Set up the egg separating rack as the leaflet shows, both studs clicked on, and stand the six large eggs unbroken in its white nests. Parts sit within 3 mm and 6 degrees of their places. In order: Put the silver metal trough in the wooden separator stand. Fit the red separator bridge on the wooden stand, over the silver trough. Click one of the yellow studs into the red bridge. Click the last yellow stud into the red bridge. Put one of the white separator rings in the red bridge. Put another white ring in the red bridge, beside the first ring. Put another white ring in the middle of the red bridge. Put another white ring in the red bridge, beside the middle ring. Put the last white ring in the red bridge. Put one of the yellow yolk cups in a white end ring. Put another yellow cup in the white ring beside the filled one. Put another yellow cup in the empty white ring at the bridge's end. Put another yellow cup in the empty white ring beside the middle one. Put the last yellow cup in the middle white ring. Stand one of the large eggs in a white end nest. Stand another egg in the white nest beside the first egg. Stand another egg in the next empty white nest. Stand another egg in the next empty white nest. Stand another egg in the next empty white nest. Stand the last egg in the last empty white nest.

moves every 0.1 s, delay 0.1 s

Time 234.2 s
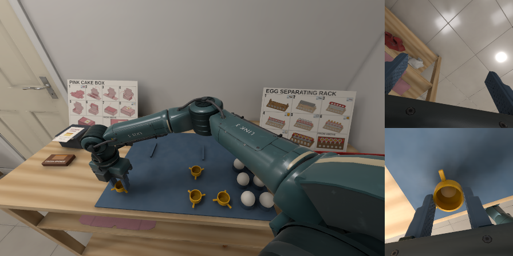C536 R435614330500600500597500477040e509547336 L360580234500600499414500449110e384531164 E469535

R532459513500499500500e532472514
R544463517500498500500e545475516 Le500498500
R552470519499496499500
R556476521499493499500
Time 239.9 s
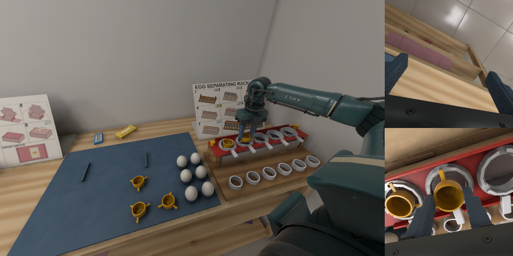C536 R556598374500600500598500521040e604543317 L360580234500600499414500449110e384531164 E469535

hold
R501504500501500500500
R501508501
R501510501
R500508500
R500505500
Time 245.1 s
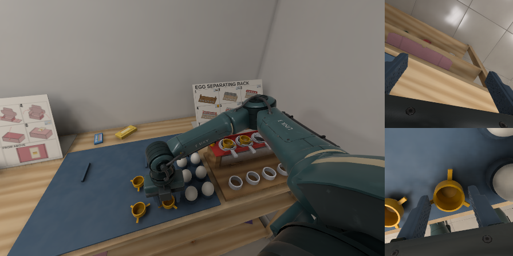C536 R477622317500600500598500521046e545551344 L360580234500600499414500449110e384532164 E469535

hold
hold
hold
R500491500
R502481501
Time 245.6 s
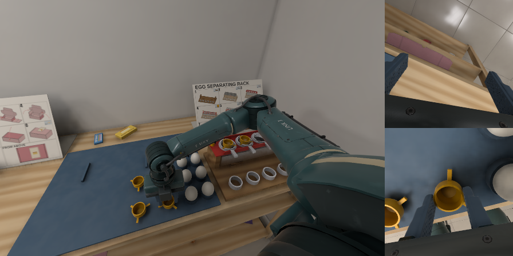C536 R477622317500600500598500521040e546550344 L360580234500600499414500449110e384532164 E469535

R507468504
R514459508
R527456515500499500500
R539460521
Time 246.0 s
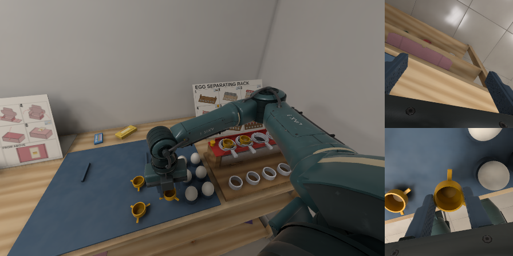C536 R484604321499600501598500521040e556542343 L360580234500600499414500449110e384532164 E469535

R547467525499498499500
R552475528499496499500
R554482530500495500500
R556486531500495500500
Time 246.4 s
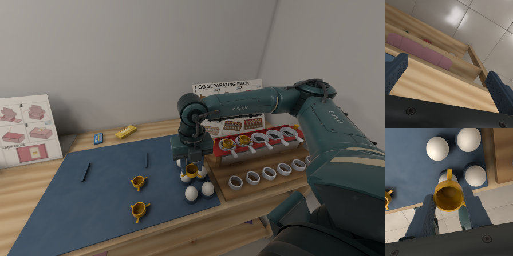C536 R503593331499600500597501525040e582539335 L360580234500600499414500449110e384532164 E469535

R556490531500495499500
R556493531500495499500
R556496531501495499500
R557497531501495499500
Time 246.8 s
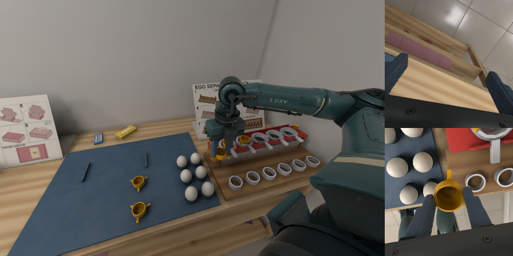C536 R528589345499600500595501532040e601542319 L360580234500600499414500449110e384532164 E469535

R557498532500495500500
R557500532500496500500
R557501531501496499500
R556501531501495499500
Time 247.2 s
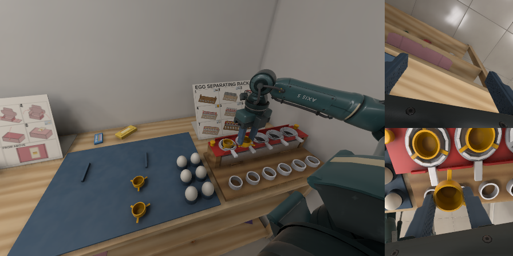C536 R554588358499600500592501539040e610543308 L360580234500600499414500449110e384532164 E469535

R556502532500495500500
R557503532500495500500e503503496
R556503531501495499500e500503500
R556503532501495499500
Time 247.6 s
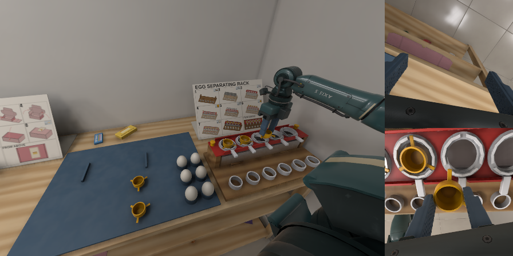C536 R579588372499600499589501546040e612544305 L360579234500600499414500449110e383532164 E469535

R555505532501495499500
R554508532501496499500
R551512529501497499500
R544514525e484497521
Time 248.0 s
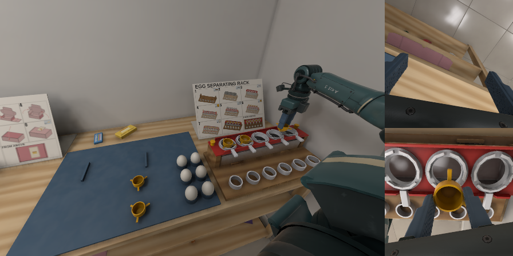C536 R604591385499600499586501552040e607543312 L360579234500600500414500449110e383532164 E469535

R529516518e487496517 Le501495500
R514516510
R505510505
hold
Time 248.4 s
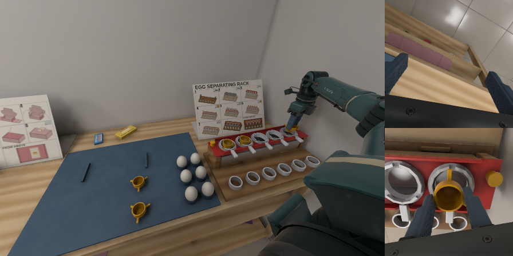C536 R615598391500600500585501553040e603544317 L360580234500600499414500449110e384531164 E469535

R500500501
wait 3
R500501500
R500504500
R500508499500500499500
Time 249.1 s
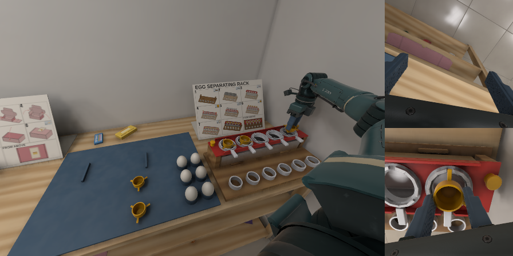C536 R615599391500600500585500553040e603544317 L360580234500600499414500449110e384531164 E469535

R500510499
R501509500
hold
hold
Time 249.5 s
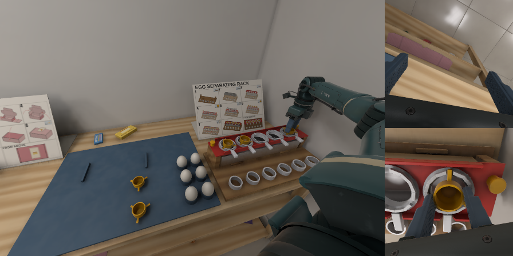C536 R615602391501600500585499553040e603544317 L360580234500600499414500449110e384531164 E469535

hold
R500500500500500500510
R500500500500500500509
hold
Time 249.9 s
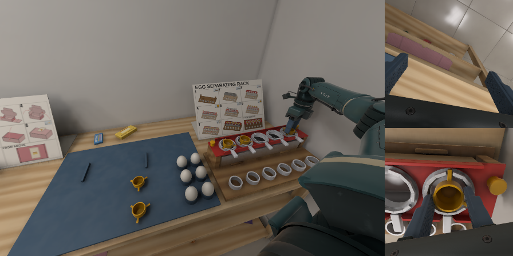C536 R615602391501600500585499553049e603544317 L360580234500600499414500449110e384531164 E469535

hold
R500496500
R500489500
R490484496500500500505
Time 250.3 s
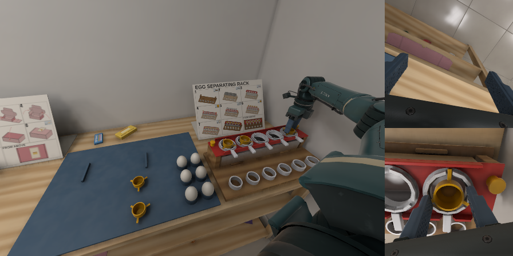C536 R615599391501600500585499552050e603544317 L360580234500600499414500449110e384531163 E469535

R472483491
R456486486
R446490482
R441494481
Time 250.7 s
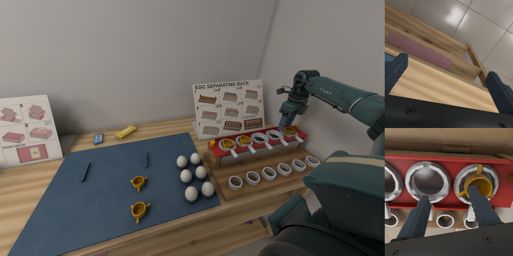C536 R598594386501600501585499553054e608544311 L360580234500600499414500449110e384531164 E469535

R439497480
R438499480
R438500480
R438500480
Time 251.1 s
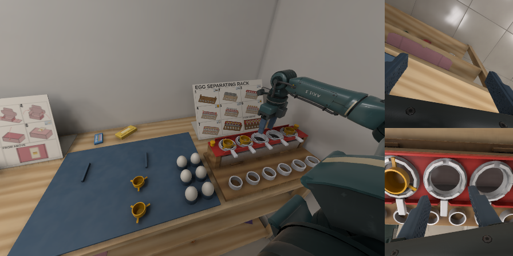C536 R571593377501600501585498553054e607544312 L360580234500600499414500449110e384531164 E469535

R439500480
R438501480e484496520 Le501500500
R438501480
R439500481
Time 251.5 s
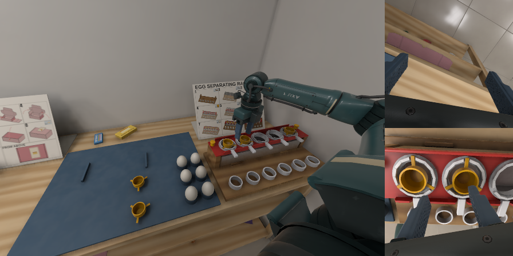C536 R543592368501600501585499553054e600542320 L360580234500600499414500449110e384531164 E469535

R440502480
R439502480
R440503480e464496526
R439503480e457494526
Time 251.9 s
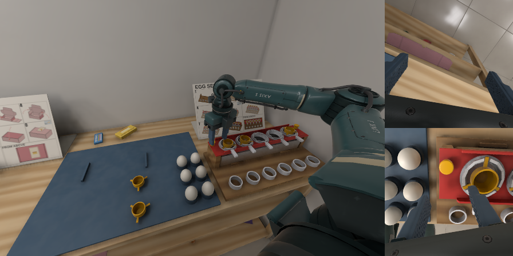C536 R517594360501600501585499553054e586540332 L360580234500600499414500449110e384531164 E469535

R439503481e454496524
R439504481e450497521
R440505481
R441505481
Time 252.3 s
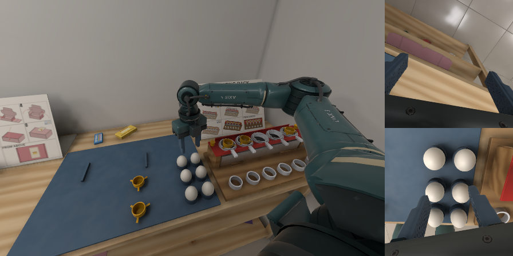C536 R489595351501600500585499553054e563539342 L360580234500600499414500449110e384531164 E469535

R440507480
R441509481
R440511481
R444515482
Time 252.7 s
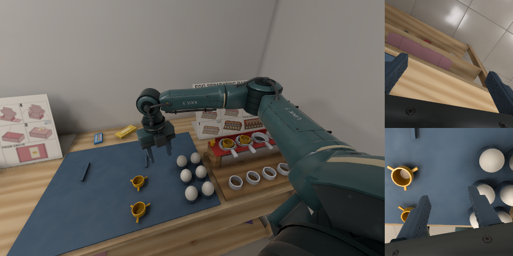C536 R463599343501600500585499552054e537540344 L360580234500600499414500449110e384531164 E469535

R451519484500500501500
R463520489
R479519494
R492515498
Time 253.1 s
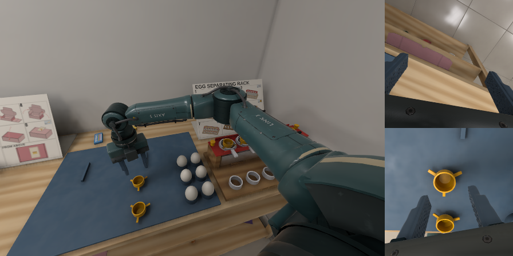C536 R446608337500600500585500552054e520545341 L360580234500600499414500449110e384531164 E469535

R498507500
hold
hold
R501507500
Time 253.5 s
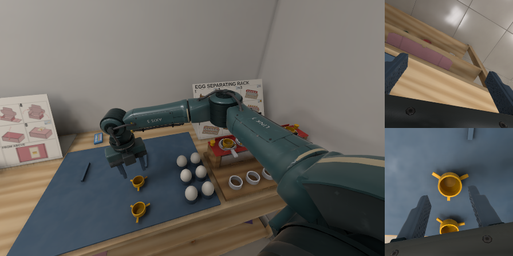C536 R445609337500600500585500552054e520546340 L360580234500600499414500449110e384531164 E469535

R502515499
R502520498e501505500
R501521498e499507499
R500518499
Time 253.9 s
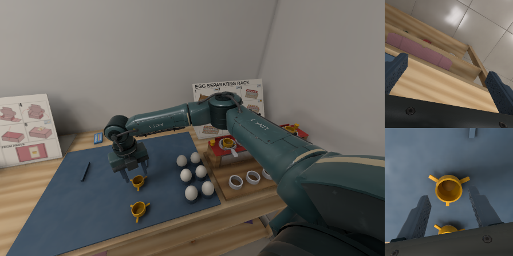C536 R446617336500600500585500553054e520549340 L360579234500600499414500449110e384531164 E469535

R500514500
R501508500
R501504500
hold
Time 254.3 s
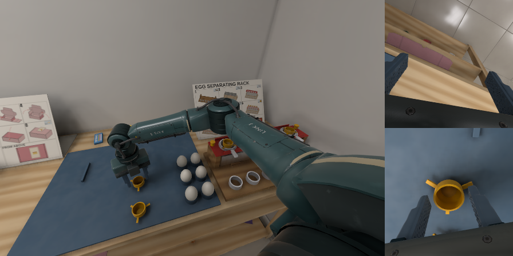C536 R446622336500600500585500553054e520552340 L360580234500600499414500449110e384531164 E469535

hold
R500500500500500500482
hold
hold
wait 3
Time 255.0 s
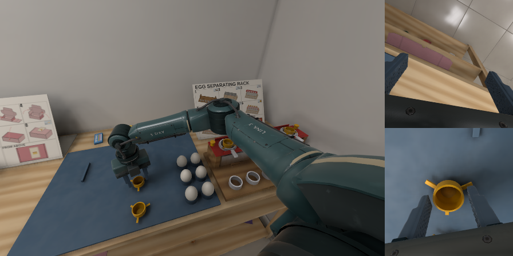C536 R446622336500600500585500553043e520552340 L360580234500600499414500449110e384531164 E469535

hold
hold
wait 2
R500491500
R502481501
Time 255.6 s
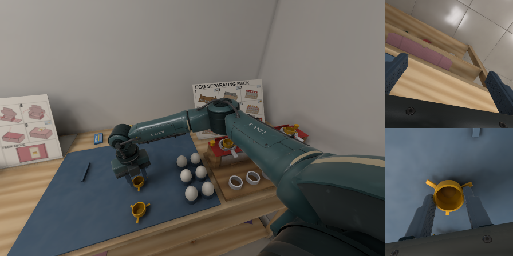C536 R446621336500600500585500553040e520551340 L360580234500600499414500449110e384531164 E469535

R509469503
R519461506
R534460511500502500500
R546465515499505500500
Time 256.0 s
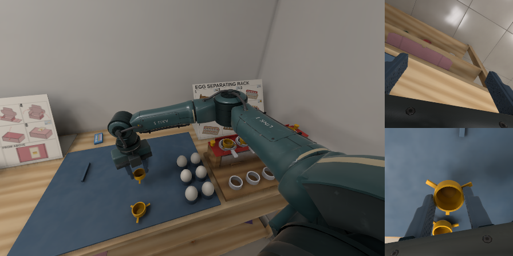C536 R453607338500600501585500552040e530543343 L360580234500600499414500449110e384531164 E469535

R553471518499509499500
R557477519500511499500
R558482520500513499500
R559486520499514499500
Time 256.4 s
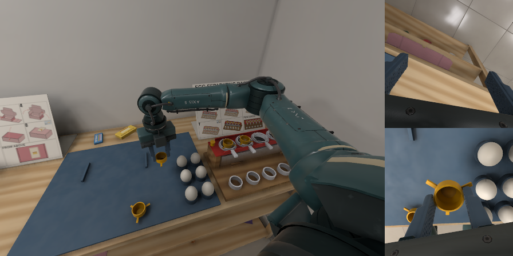C536 R480594347499600501593500537040e555538343 L360580234500600499414500449110e384531164 E469535

R561489520499514500500e555496487
R561492520500514500500e554497482 Le499503500
R560493520500514499500
R561495521500515499500
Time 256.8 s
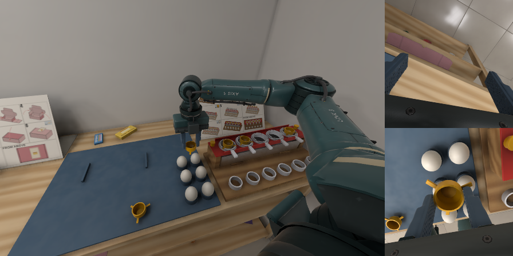C536 R503590355499600500598501519040e579538336 L360580234500600499414500449110e383532164 E469535

R561495521500515499500
R560497520500514499500
R560498520500514500500
R560498521500514500500
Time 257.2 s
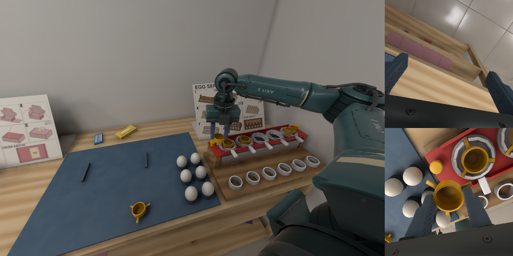C536 R530588364499600500600501497040e596541324 L360580234500600499414500449110e383532164 E469535

R562499521500514499500
R561500520500514499500
R560501520501514499500
R561502521501514499500
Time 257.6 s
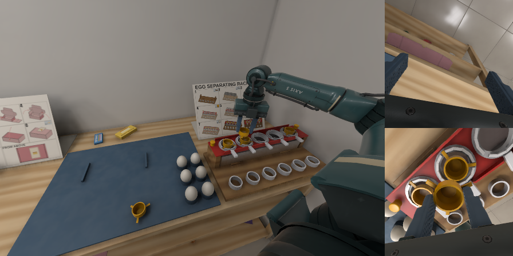C536 R558588373499600500597501475040e606543314 L360580234500600499414500449110e384532164 E469535

R560505520500514500500
R559507520500513500500
R554512519500508499500
R546516516501504499500
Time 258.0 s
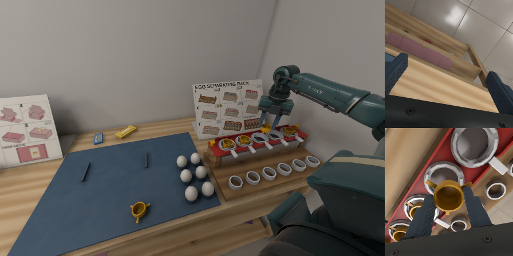C536 R584591381499600500590501456040e608543311 L360580234500600499414500449110e383532164 E469535

R529518511501502499500
R514517505
R504511502
hold
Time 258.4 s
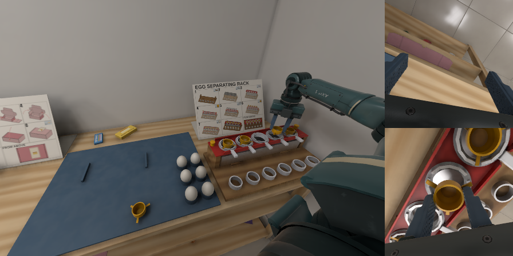C536 R596598385500600500589500454040e608544311 L360580234500600499414500449110e384532164 E469535

hold
hold
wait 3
R499505501
R498509501
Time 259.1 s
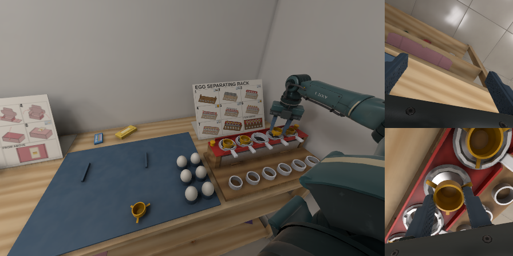C536 R596598385500600500589500454040e608544311 L360580234500600499414500449110e384532164 E469535

R499510501
R500508501
R500504500
hold
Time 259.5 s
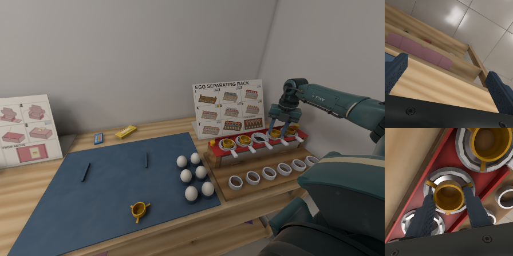C536 R595602386500600500589500454040e608544312 L360580234500600499414500449110e384532164 E469535

hold
R500501500500500501510
R500501500500500501509
R500500500500500500500
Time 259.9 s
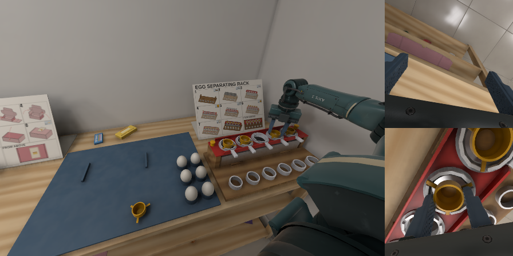C536 R595602385500600500589501454048e608544312 L360580234500600499414500449110e384532164 E469535

hold
R500498500
R500493500
R498486499500500500505
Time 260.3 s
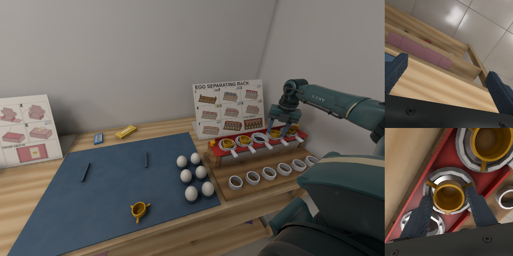C536 R595602385500600500589500454049e608544311 L360580234500600499414500449110e384532164 E469535

R484483491
R468483483
R456488477
R448493473499499500500
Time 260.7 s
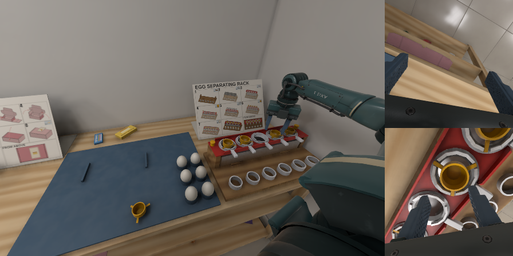C536 R585595380500600501589500454054e609544309 L360580234500600499414500449110e383532164 E469535

R445497471499498500500
R444498470
R445499470499498501500
R445500470499498501500
